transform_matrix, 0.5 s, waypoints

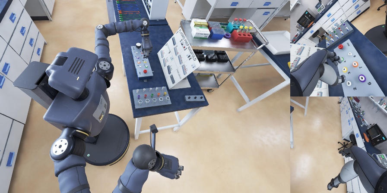R 484 -201 1034, 0 0 -100, 100 0 0, 96, tips 15 -12 123, 21 106 124, 4 106 125, -13 107 122, -28 104 102. L 264 572 919, 1 0 -100, -45 89 0, 40, tips 15 -19 125, 24 -74 125, 6 -74 125, -10 -40 66, -21 -39 60. Base. Camera 349 -263 1663, -1 51 -86, 98 17 9
right matrix: 0.001 1.000 0.000 0.484 1.000 -0.001 0.000 -0.201 0.000 0.000 -1.000 1.034; gripper: 0.096; thumb: 0.015 -0.012 0.123; index: 0.021 0.106 0.124; middle: 0.004 0.106 0.125; ring: -0.013 0.107 0.122; little: -0.028 0.104 0.102
left matrix: -0.891 -0.453 0.006 0.264 -0.453 0.892 0.004 0.572 -0.007 0.001 -1.000 0.919; gripper: 0.040; thumb: 0.015 -0.019 0.125; index: 0.024 -0.074 0.125; middle: 0.006 -0.074 0.125; ring: -0.010 -0.040 0.066; little: -0.021 -0.039 0.060
base: 0.000 0.000 0.000

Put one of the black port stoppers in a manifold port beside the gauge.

right matrix: 0.001 1.000 0.000 0.484 1.000 -0.001 -0.001 -0.200 -0.001 0.000 -1.000 1.034
left matrix: -0.862 -0.508 0.004 0.271 -0.508 0.862 0.004 0.555 -0.006 0.001 -1.000 0.928; gripper: 0.029; thumb: 0.015 -0.025 0.125; index: 0.024 -0.069 0.125; middle: 0.006 -0.069 0.125; ring: -0.010 -0.041 0.066; little: -0.022 -0.039 0.059
